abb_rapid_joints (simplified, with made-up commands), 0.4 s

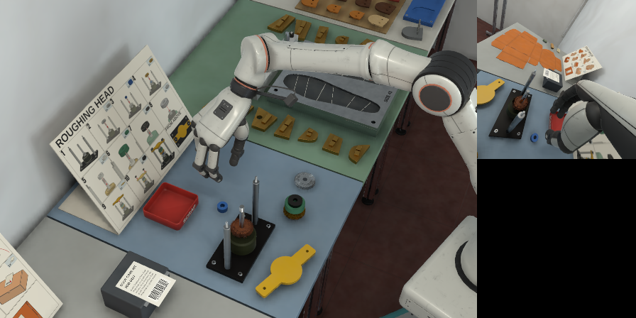R joints -12 33 76 18 78 -112, 662 267 183, 1 0 -100, 6 100 0, 39, tips 21 36 176, 34 97 178, 9 97 178, -14 57 93, -30 56 84. Torso joints 473. Base. Camera -92 1006 1350, 47 -49 -73, -72 -69 0
MoveAbsJ [-12.1,32.8,75.8,17.8,77.5,-111.8], v10, fine, tool0;
g_MoveTo 39.5;
Set_thumb [21.4,36.3,176.3];
Set_index [34.1,97.0,177.9];
Set_middle [8.7,97.1,177.8];
Set_ring [-13.8,56.9,93.3];
Set_little [-30.3,55.8,84.4];
Set_torso [472.5];
Set_base [0.0,0.0,0.0];

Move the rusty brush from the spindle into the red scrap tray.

MoveAbsJ [-16.6,18.3,90.5,20.4,64.8,-92.2], v200, fine, tool0;
g_MoveTo 65.8;
Set_thumb [21.5,22.9,176.3];
Set_index [34.1,110.3,177.9];
Set_middle [8.7,109.8,178.1];
Set_ring [-13.9,56.9,93.2];
Set_little [-29.9,55.8,84.4];
Set_base [-0.1,-0.1,0.0];
